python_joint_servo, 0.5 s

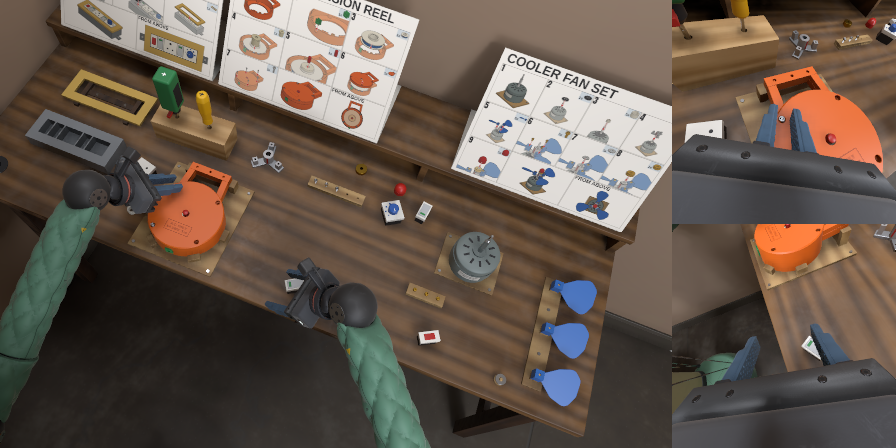R joints 25 32 -41 110 -110 68 -39, 670 -23 101, 7 72 -69, 99 -11 -1, 72. L joints 7 15 4 105 -139 66 -31, 797 318 75, 68 -40 -61, -50 -87 0, 19. Torso joints 812. Base. Camera 350 -184 1201, 42 10 -90, 41 -91 9
right.servo_j([0.430, 0.562, -0.709, 1.915, -1.923, 1.186, -0.687])
right.gripper.move(0.072)
left.servo_j([0.126, 0.264, 0.078, 1.826, -2.418, 1.157, -0.537])
left.gripper.move(0.019)
torso.move(0.812)
base.move(0.000, 0.000, 0.000)

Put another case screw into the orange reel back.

left.servo_j([0.210, 0.234, 0.008, 1.808, -2.453, 1.209, -0.511])
left.gripper.move(0.022)
